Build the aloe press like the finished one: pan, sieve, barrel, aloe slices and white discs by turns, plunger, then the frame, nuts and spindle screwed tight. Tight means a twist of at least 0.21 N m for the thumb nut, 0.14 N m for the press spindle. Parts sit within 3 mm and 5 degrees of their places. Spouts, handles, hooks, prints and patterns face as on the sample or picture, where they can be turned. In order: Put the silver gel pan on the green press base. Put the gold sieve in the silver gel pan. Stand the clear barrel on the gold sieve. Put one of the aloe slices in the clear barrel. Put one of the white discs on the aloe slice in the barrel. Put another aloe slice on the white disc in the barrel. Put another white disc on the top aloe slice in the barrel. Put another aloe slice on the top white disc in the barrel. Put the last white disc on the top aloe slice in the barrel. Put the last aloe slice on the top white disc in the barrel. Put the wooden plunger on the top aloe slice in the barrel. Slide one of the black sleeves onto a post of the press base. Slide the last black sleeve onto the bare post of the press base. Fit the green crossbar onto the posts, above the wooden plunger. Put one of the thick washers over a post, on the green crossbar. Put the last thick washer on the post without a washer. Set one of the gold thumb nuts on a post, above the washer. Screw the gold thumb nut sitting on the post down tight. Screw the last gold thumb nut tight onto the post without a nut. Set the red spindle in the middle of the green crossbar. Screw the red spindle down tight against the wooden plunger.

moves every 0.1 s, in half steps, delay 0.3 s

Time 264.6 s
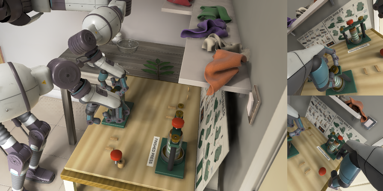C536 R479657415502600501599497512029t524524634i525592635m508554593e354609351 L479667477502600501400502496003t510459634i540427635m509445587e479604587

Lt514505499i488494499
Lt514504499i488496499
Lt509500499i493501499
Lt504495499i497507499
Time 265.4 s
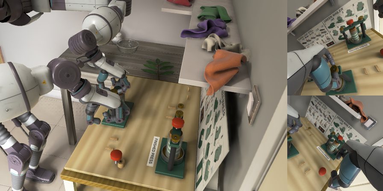C536 R479657415502600501599498512029t524524634i525592635m508554593e354609351 L480668477502600501400502496015t525466632i527418634m509445587e479604587

Lt497491497i504509497
Lt497490497i505510497
Lt496489497i504511496
Lt497489497i503511496
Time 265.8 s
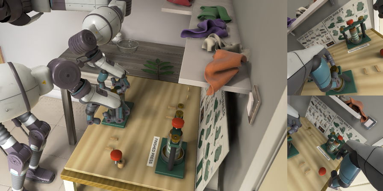C536 R479657415502600501599498512029t524524634i525592635m508554593e354609351 L480667477502600501400502496011t522464633i527421635m509445587e479604587

Lt498488497i502511496
Lt499488497
Lt497497500i502502500
Lt497501500i503499500
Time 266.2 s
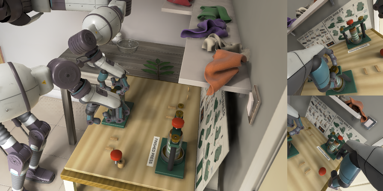C536 R479657415502600501599497512029t524524634i525592635m508554593e354609351 L480667477502600501400502496008t515462633i536424635m509445587e479604587

Lt496503500i503497500
Lt499504500i501496500
Lt505504500i495494500
Lt512505500i489494500
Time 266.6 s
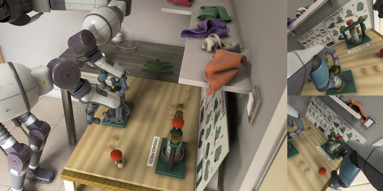C536 R479657415502600501599497512029t524524634i525592635m508554593e354609351 L479667477502600501400502496004t510460633i540426635m509445587e479604587

Lt515504500i487495500
Lt511501500i491499500
Lt505497499i495504499
Lt502492498i499509498
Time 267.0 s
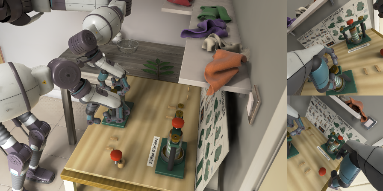C536 R479657415502600501599498512029t524524634i525592635m508554593e354609351 L480668477502600501400502496011t512464633i538420635m509445587e479604587

Lt501490497i501511497
Lt499491497
Lt498491498i502509497
Lt497491497i503509496
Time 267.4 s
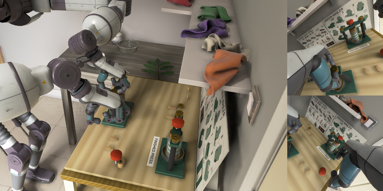C536 R479657415502600501599498512029t524524634i525592635m508554593e354609351 L480668477502600501400502496012t524465633i526421635m509445587e479604587

Lt496490497i504510496
Lt496490497i505510496
Lt496489497i504511496
Lt497488497i503511496
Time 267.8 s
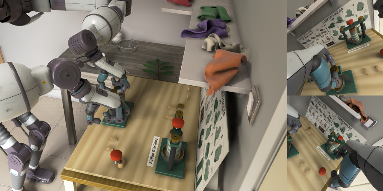C536 R479657415502600501599498512029t524524634i525592635m508554593e354609351 L480668477502600501400502496011t522464633i528421635m509445587e479604587

Lt498488497i501511496
Lt500488497i499511496
Lt497499500i503501500
Lt496502500i503498500
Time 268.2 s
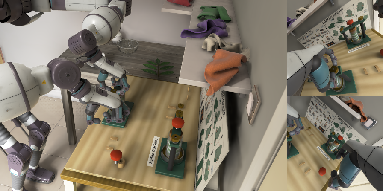C536 R479657415502600501599497512029t524524634i525592635m508554593e354609351 L479667477502600501400502496007t514462633i536424635m509445587e479604587

Lt498503500i503496500
Lt503504500i498495500
Lt510505500i492494500
Lt514505500i487494500
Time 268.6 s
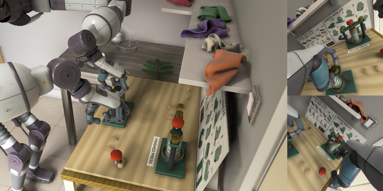C536 R479657415502600501599497512029t524524634i525592635m508554593e354609351 L479667477502600501400502496005t509460633i541426635m509445587e479604587

Lt512503500i488497500
Lt507499499i493502499
L500502500t503494498i498508498
Lt502490497i501511497
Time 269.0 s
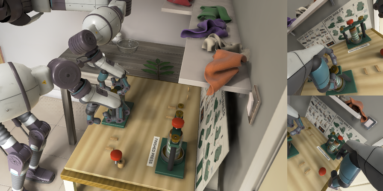C536 R479657415502600501599498512029t524524634i525592635m508554593e354609351 L480668477502600501400502496014t517466634i533418635m509445587e479604587

Lt499491498
Li502509497
Lt498491498i503509497
Lt497491497i504510497
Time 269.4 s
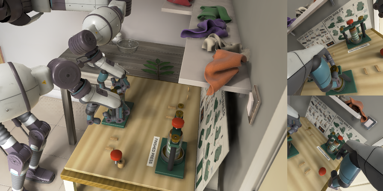C536 R479657415502600501599498512029t524524634i525592635m508554593e354609351 L480668477502600501400502496011t524464633i526421634m509445587e479605587

Lt496490497i505510497
Lt496489497i504511496
L500502500t496488497i503511496
Li501512496
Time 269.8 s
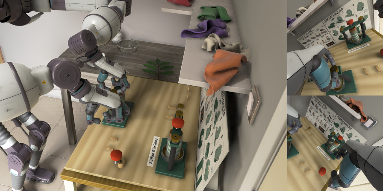C536 R479657415502600501599497512029t524524634i525592635m508554593e354609351 L480668477502600501400502496011t521464633i529421635m509445587e479604587

Lt499488497i500511496
Lt497498500i503503500
Lt496500500i503499500
Lt496502500i503497500
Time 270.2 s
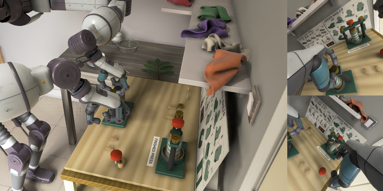C536 R479657415502600501599497512029t524524634i525592635m508554593e354609351 L479667477502600501400502496007t513461633i537425635m509445587e479604587

Lt500504499i500495499
Lt507505499i494494499
Lt513505500i488494500
Lt514504500i487495500
